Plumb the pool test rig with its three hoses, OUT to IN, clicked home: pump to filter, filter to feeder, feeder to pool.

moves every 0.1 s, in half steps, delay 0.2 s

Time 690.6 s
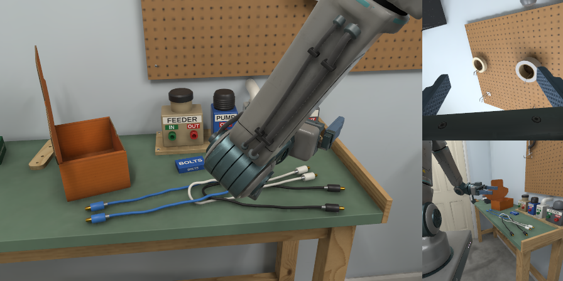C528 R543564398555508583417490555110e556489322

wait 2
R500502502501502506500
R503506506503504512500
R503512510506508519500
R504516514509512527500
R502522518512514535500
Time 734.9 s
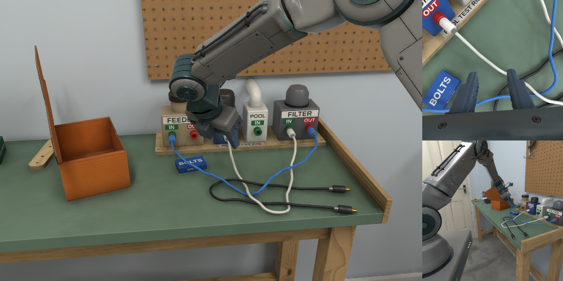C528 R514603443534583543576502436036e556511372

R573500453498540502500
R571500453498540502500e529478491
R571502455498540500500
R572504457498540500500
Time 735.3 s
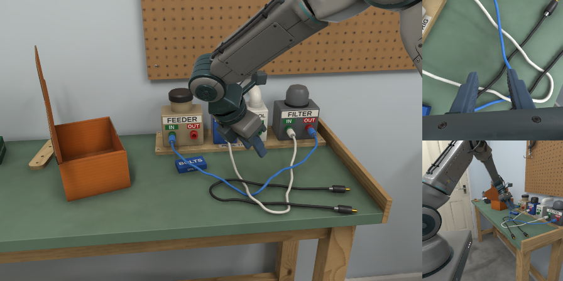C528 R528603435543584533557502418036e561505368

R571508455498540502500
R571510455498540502500
R572516457498540502500
R568520460498538500500
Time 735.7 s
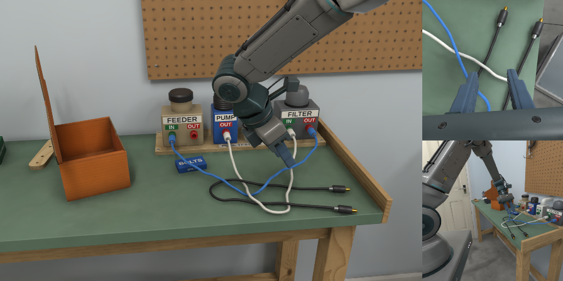C528 R545604424550585516527502404036e566501366

R564528462498538500500
R559534469498536502500
R544536481498528502500
R529532489498518500500
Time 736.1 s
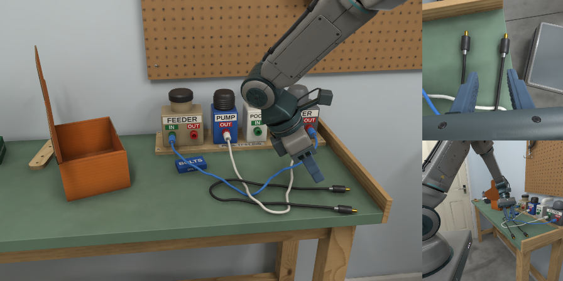C528 R557607416552585502503501400036e571499365

R511520495500510500500
R504506500
R502498500500500500500
R500498500
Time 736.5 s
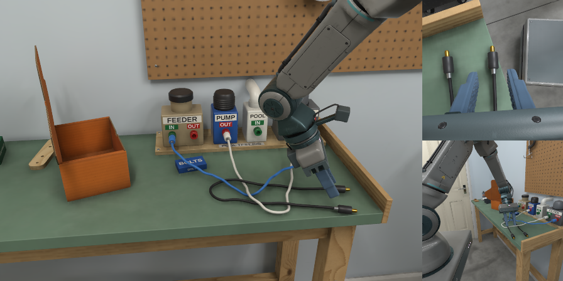C528 R566615412551586492484500401036e572500368

R502504500
R512520499
R524538495
R528546495e505516524
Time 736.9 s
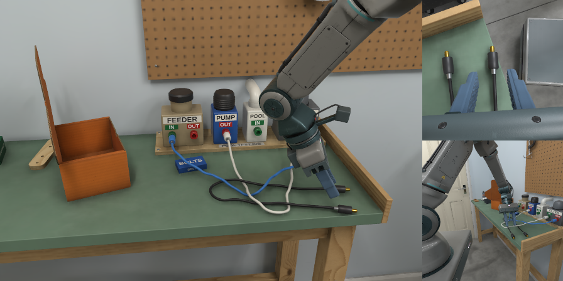C528 R566615412551586492484500401036e572500368

R528546495
R524538495
R518528496
R510514499
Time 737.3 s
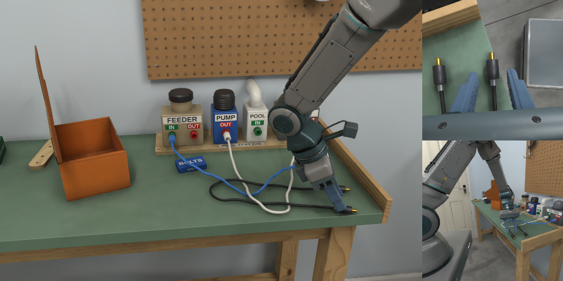C528 R571624411551586492483500401036e572503372

hold
hold
R500500500498500500464
R500500500
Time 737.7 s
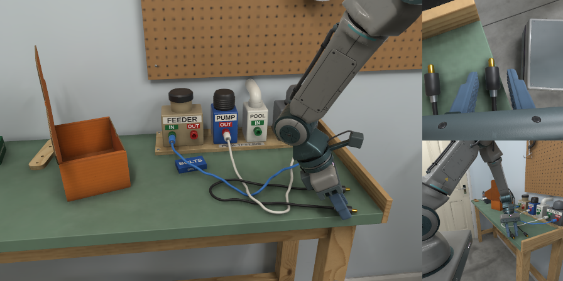C528 R574627410551586492483500401036e572505374

hold
hold
hold
hold
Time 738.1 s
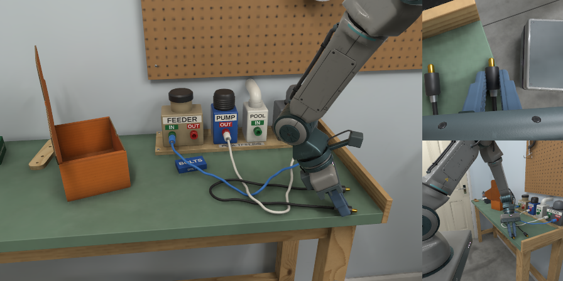C528 R574627411551586491483499401016e573505374

R500474500500498500500
R498448500502492500500
R493432507502482500500
R484430516500470498500
R469436528500464498500
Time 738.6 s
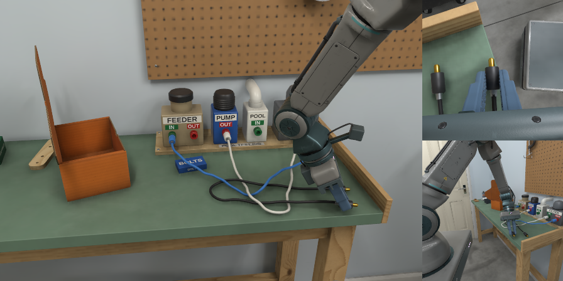C528 R573622411551586493486500401016e574502371

R458444535500462498500
R448456540500462500500
R443464545502462500500
R439474547502464500500
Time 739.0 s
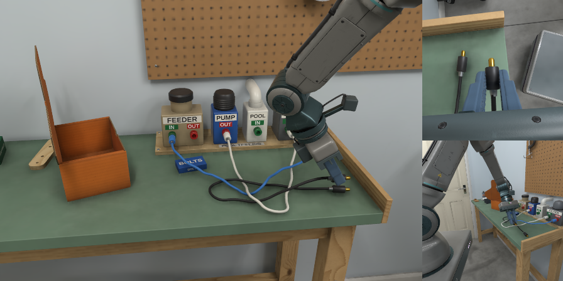C528 R568609416552585505510500401016e574496363

R437480550502462498500
R435486550500462500500e490514515
R433488548500462500500
R435490548502462500500
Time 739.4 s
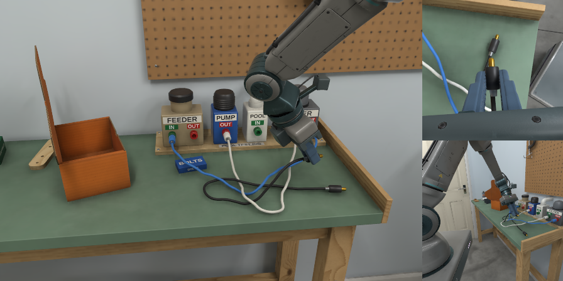C528 R557603424549585518534501406016e571497363

R431492546502462500500
R431494544502462500500
R430498542500464500500
R428500541500464500500
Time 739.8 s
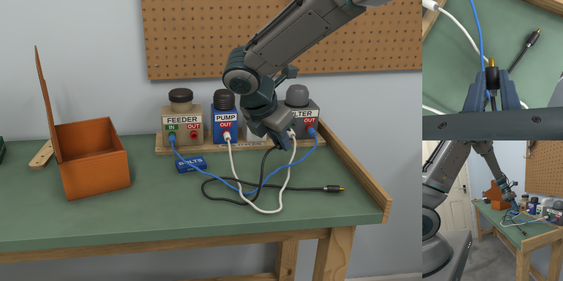C528 R541600436542585533562501421016e568500366

R426502539502462500500
R426506537502462500500
R426508535502462500500
R425512533500462500500e485530526
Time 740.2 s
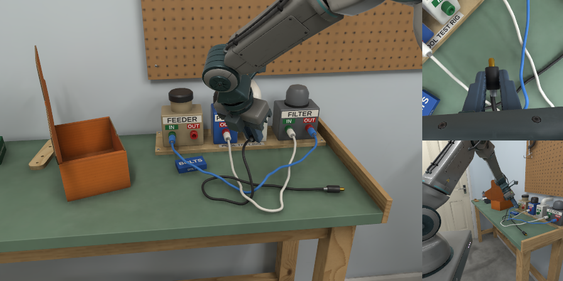C528 R526600445531584544581501441016e564505370

R425514529500462500500e485532528
R427518531502462500500e483534526
R430524534502462500500
R436532538500462500500
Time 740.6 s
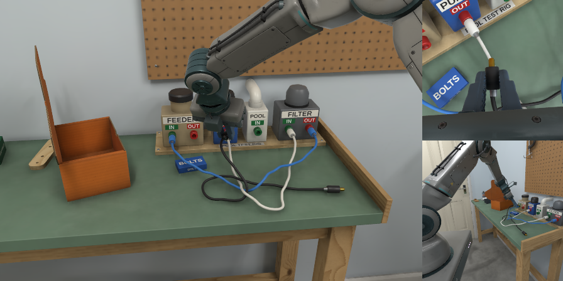C528 R510603452518584551594500466016e560511376

R442536541500464500500
R457540541502466500500
R471540542502468500500
R486536534500478500500
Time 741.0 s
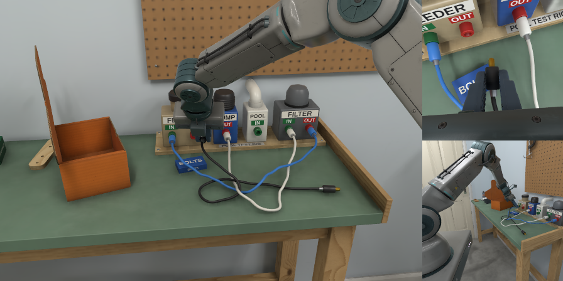C528 R496609461504584554600500493016e557520382

R493526525500488502500
R495514513
hold
hold
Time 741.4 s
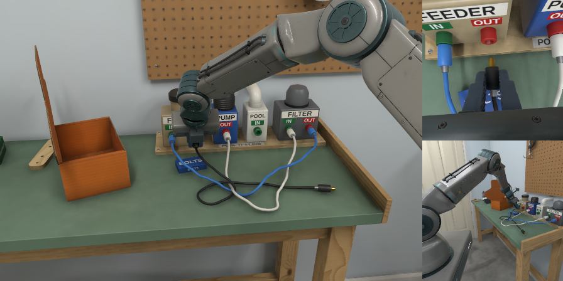C528 R491617468495583555600500509016e557528388

hold
R501498508
R500498518
R499498524
R499500522
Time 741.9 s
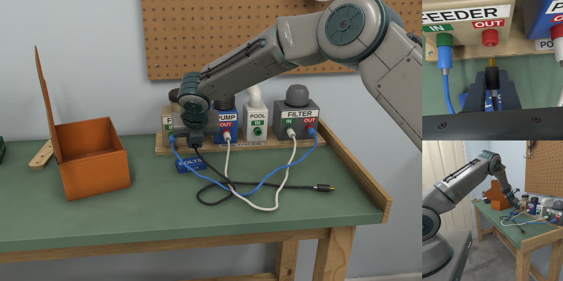C528 R491617469494583555600500510016e557529388

R498498520
R498500520
R499500526
R498500534
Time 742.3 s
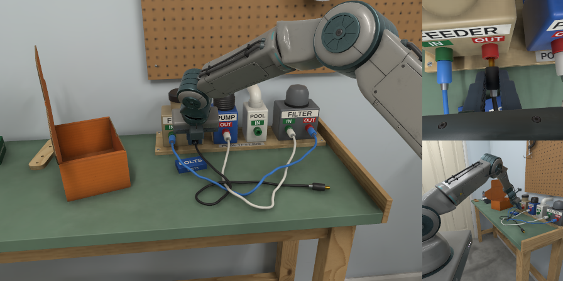C528 R491617474494583555599501510016e556532390

R498500536502500500500
R497500541
R497502541
R498500530
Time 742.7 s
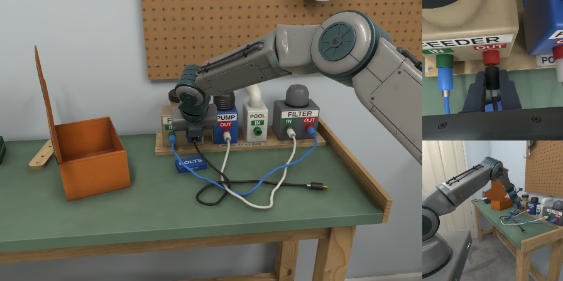C528 R491617475495585553600500509016e555536392

R500500520
R501500506
R502500500
R504500496
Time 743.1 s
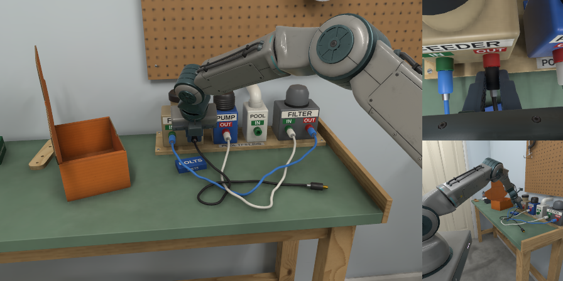C528 R490617476495585553600499510016e555536392

R504500496
hold
hold
R504500500500502498520
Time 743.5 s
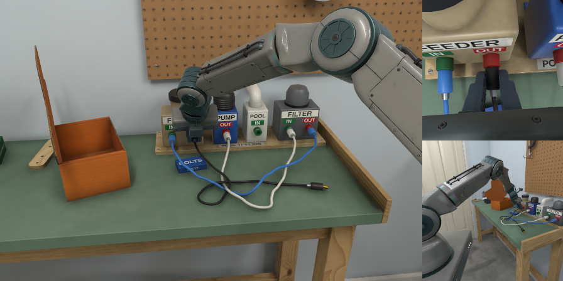C528 R491617476494583555599501510016e556534391

R504496500e504502504
R505478487500500500500
R507458473500502500500
R514452462500516500500
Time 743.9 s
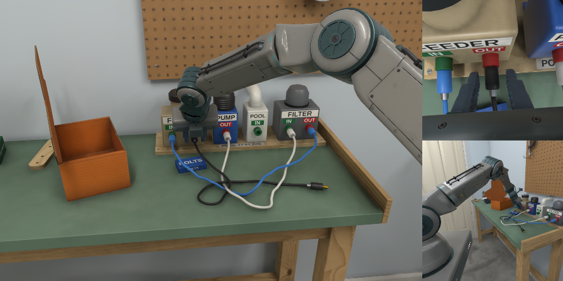C528 R491617476495584555600500510036e556534391

R526460465500530500500
R534472468500536502500
R545478471500538502500
R549484470498538500500
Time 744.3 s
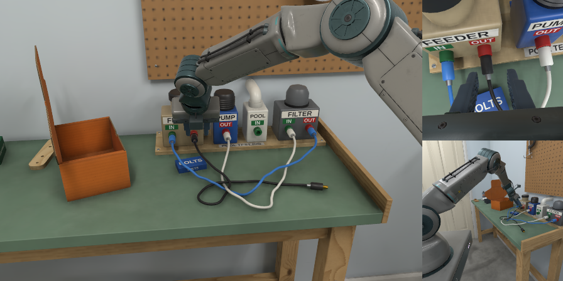C528 R493609470499584555600500502036e557526386

R549488472498538500500
R549492472498538500500
R551492472500538500500
R551494472500538500500
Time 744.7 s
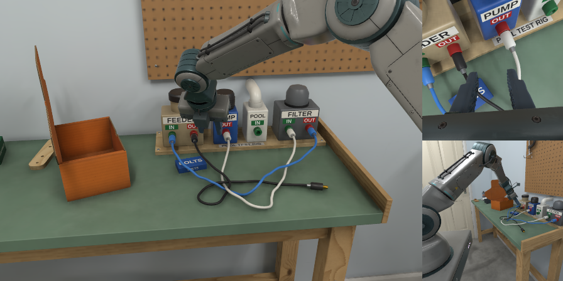C528 R502605464513584553597501475036e557519382

R551494472500538500500e509488493
R551496472498538502500
R551498474498538502500
R551498474500538500500
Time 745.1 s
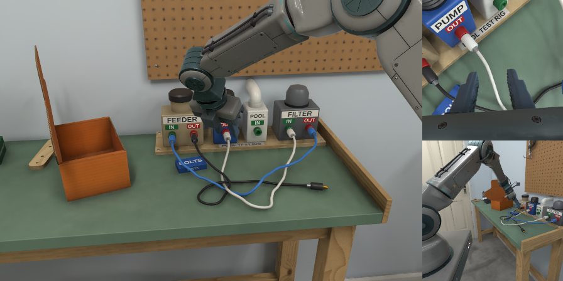C528 R512603458527584547586501449036e558516379

R551500474500538500500
R551502472498538500500
R551502472498538500500
R551502474498538500500
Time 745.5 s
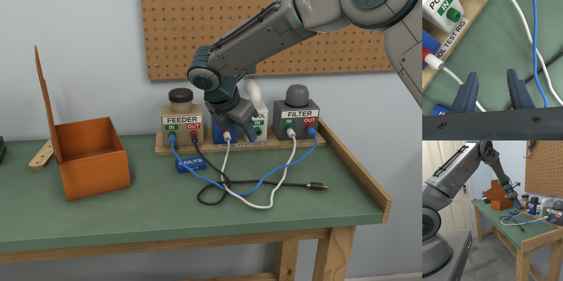C528 R525603451539585536566502425036e560513377

R551504474500538502500
R551506474500538502500
R549508472498538500500
R547510474498538500500
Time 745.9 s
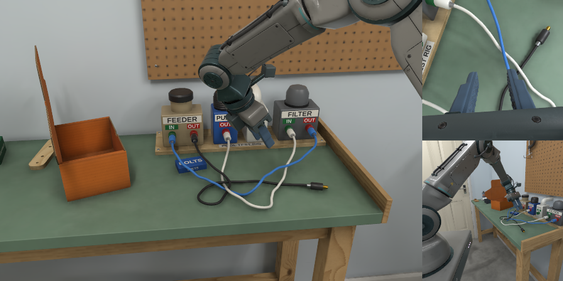C528 R535604446547585523542502409036e562511376

R547514474498538500500
R548518476500538502500
R546522477500538502500e520504512
R540526479500536500500e518508516
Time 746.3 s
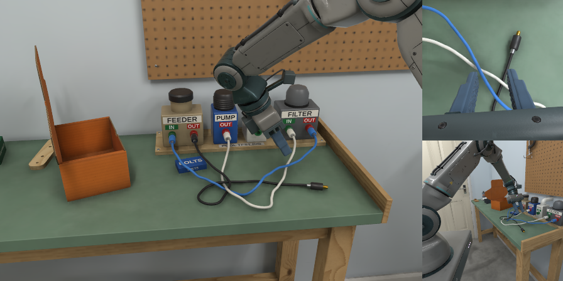C528 R546606440551585509515501401036e564510377

R536530482498534500500e512512517
R527528489498526500500
R519524494500518500500
hold
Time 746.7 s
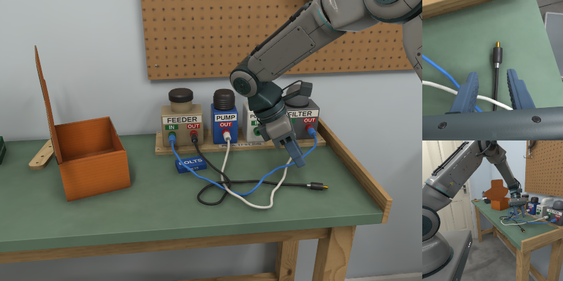C528 R554611435551586495489501401036e568512380

R502504498500502500500
hold
hold
R512520499
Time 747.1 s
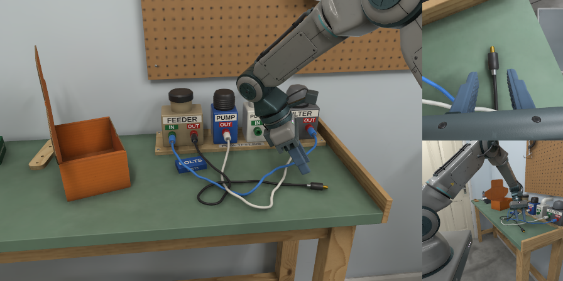C528 R557615434550586490480500402036e568513381

R522540495500500502500
R528548495
R527546493
R521538493
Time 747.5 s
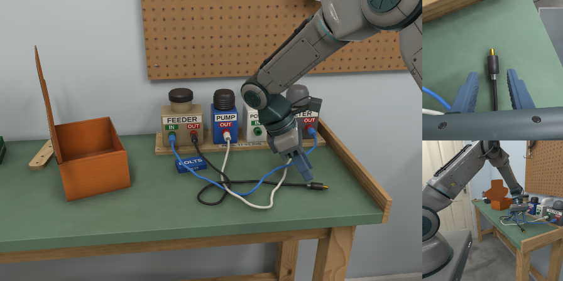C528 R560620434550586490480500402036e569514382

R516528498
R510514499
hold
hold
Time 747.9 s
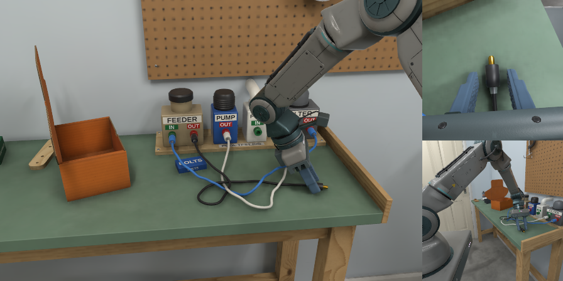C528 R564627433550586490480500402036e569516384

R500500500500500500464
hold
hold
hold
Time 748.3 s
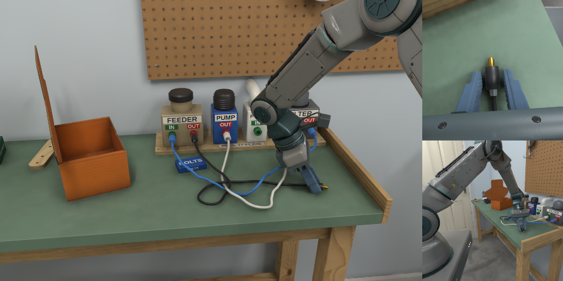C528 R564628433550586490480500402017e569516384

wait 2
R500476500500498500500
R500456502500492500500
R498448502500480500500
R498452504500470500500
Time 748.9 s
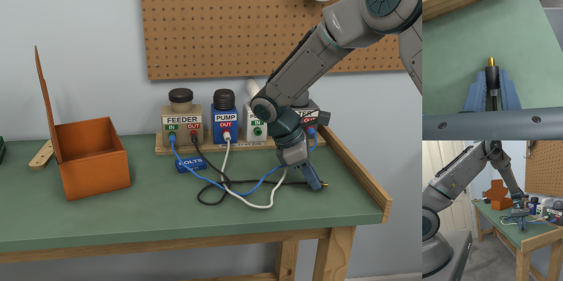C528 R564625433550586491482500402016e569516384

R495454507500464500500e515466472
R493456507500462498500
R489458509500462498500
R481460510500462500500
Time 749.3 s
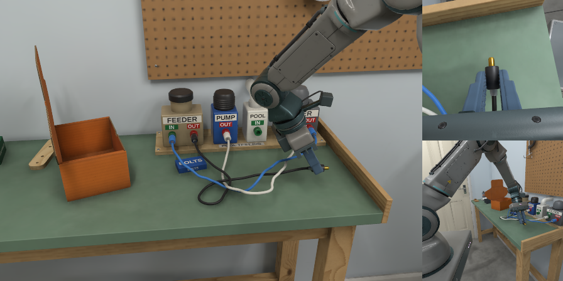C528 R563614434551586502504500400016e572508378

R477464513500462500500
R472468515500462500500
R464476516500462500500
R460484519500462500500
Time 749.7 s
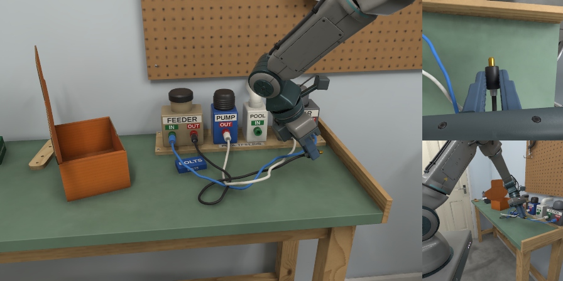C528 R559606437549586517532500405016e573503372

R460490523500462500500
R461492529500462500500
R466496532500462500500
R468500536500462500500
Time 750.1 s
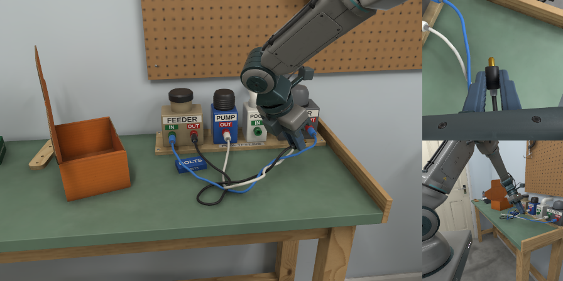C528 R551603441542586530557500418016e573501369

R470504540500464502500
R474504539500462502500
R479508541500462500500e514510518
R481510543500462500500e517514522
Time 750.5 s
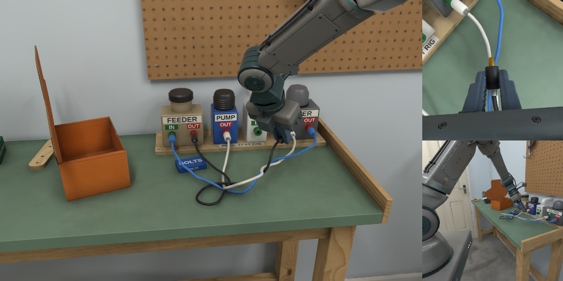C528 R544603449532586540577500437016e573502371

R483514542500462500500
R485516540500462500500
R484518538500462500500
R486522538500462500500
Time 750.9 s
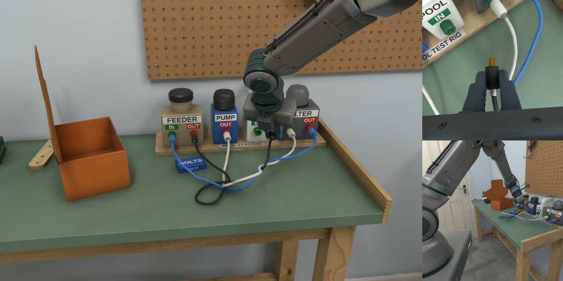C528 R541606458520586547592500461016e576505375

R488524538502462500500
R490526533500464500500
R491528529500466500500
R493528527500468502500
